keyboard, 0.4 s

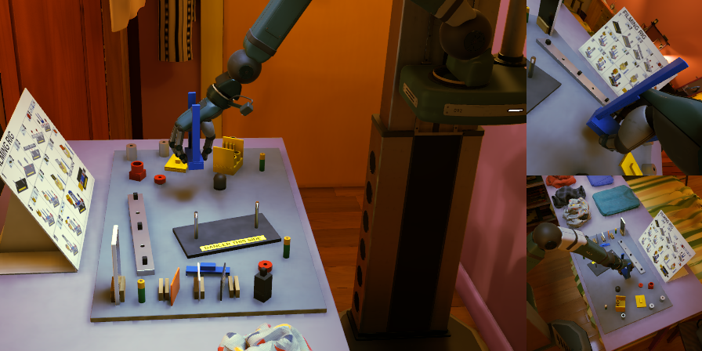R -132 764 1559, -1 100 5, -98 0 -21, 29, tips 16 24 124, 24 68 126, 6 68 125. Base. Camera 885, 2 46 89, 100 -4 0

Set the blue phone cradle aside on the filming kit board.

> x15 B -20 0 0.0
